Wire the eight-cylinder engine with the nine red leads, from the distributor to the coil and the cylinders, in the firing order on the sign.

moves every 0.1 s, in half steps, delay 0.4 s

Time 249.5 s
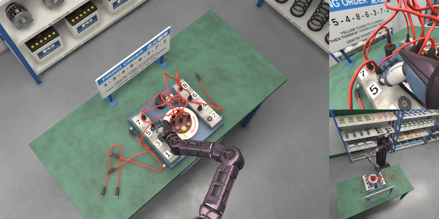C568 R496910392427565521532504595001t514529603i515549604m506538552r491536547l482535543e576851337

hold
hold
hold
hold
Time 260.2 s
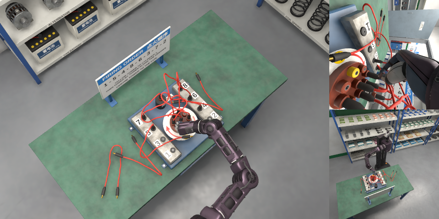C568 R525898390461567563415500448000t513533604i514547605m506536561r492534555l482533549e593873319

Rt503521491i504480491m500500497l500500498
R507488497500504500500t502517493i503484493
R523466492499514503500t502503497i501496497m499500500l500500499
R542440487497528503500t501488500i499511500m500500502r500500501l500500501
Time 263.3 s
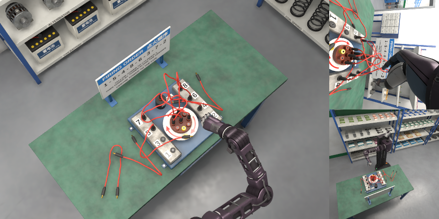C568 R552857380501568573401490511016t512520604i512560606m506537562r492534556l482533550e599866299

B512552502
B509542502
B507529502
R501500502 B503514501
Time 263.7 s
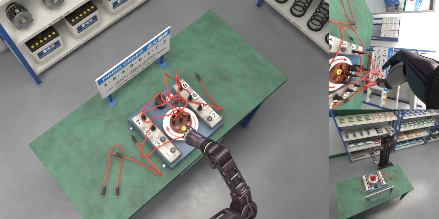C568 R532856362501568573401490510016t512520604i512560606m506537562r492534556l482533550e580867282

hold
hold
hold
hold
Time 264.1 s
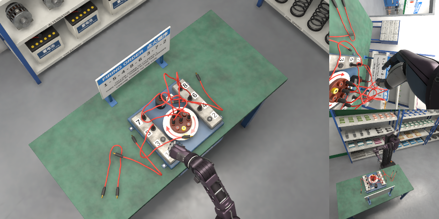C568 R519856350501568574401490510016t512520604i512560606m506537562r492534556l482533550e569867274

hold
hold
hold
R501496506499510494500e503482503
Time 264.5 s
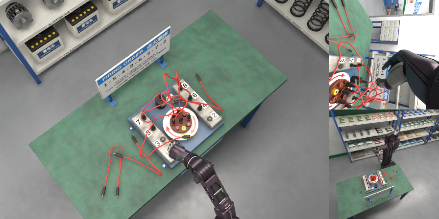C568 R520856351500568573401490510016t512520604i512560606m506537562r492534556l482533550e570866274

R501494513501522487500e508464503
R500492524501536478500e501452517
R498492534501546473500e490440533
R479498546504554474500e481430546
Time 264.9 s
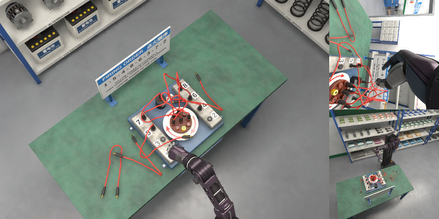C568 R519856351501568573401490510016t512520604i512560606m506537562r492534556l482533550e570866274

R459514555508556479500e465430559
R439548560512554493500
R431580561513552505500
R443608554512548517500
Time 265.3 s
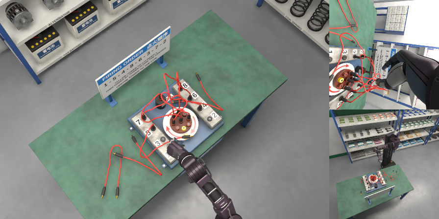C568 R521855356528566570406504534016t512520604i512560606m506537562r492534556l482533550e569855279

R467624543509548525500
R501630532510550528500
R529628526513552529500
R556616519518552527500
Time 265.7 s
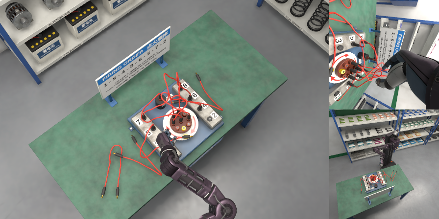C568 R511865367553560559424504565016t512520604i512560606m506537562r492534556l482533550e558848291

R574602513522552521500
R577590512522544514500
R568582511517534510500
R547572512511520506500
